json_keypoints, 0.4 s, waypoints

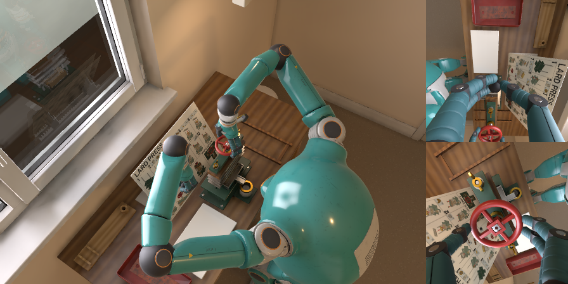R 381 -66 313, 0 -1 -100, -92 39 0, 85, tips 0 -53 146, 12 50 146, -12 50 147. L 399 192 382, 0 0 -100, 100 -1 0, 9, tips 0 13 145, 12 -7 145, -12 -18 147. Base. Camera -7 602 1511, 31 -45 -84, -84 -55 -1
{"right": {"points": [381.3, -64.9, 433.2, 429.8, -86.0, 313.3, 332.7, -45.4, 313.1], "thumb": [0.0, -52.8, 145.6], "index": [11.5, 49.7, 146.1], "middle": [-11.5, 49.6, 146.6]}, "left": {"points": [399.0, 192.1, 502.1, 413.4, 191.9, 382.1, 384.8, 192.2, 382.0], "thumb": [0.0, 12.9, 145.1], "index": [11.5, -7.4, 145.4], "middle": [-11.5, -18.0, 146.9]}, "base": [0.0, 0.0, 0.000]}

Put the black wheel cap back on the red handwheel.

{"right": {"points": [381.1, -64.8, 433.5, 432.9, -87.1, 313.6, 329.2, -43.9, 313.4], "thumb": [0.0, -57.2, 145.4], "index": [11.5, 53.6, 146.0], "middle": [-11.5, 53.5, 146.5]}, "left": {"points": [397.1, 158.9, 504.5, 407.1, 158.1, 384.5, 387.2, 159.4, 384.5], "thumb": [0.0, -0.1, 139.8], "index": [11.5, -4.0, 143.9], "middle": [-11.5, 0.0, 139.9]}, "base": [-0.1, 0.0, 0.000]}
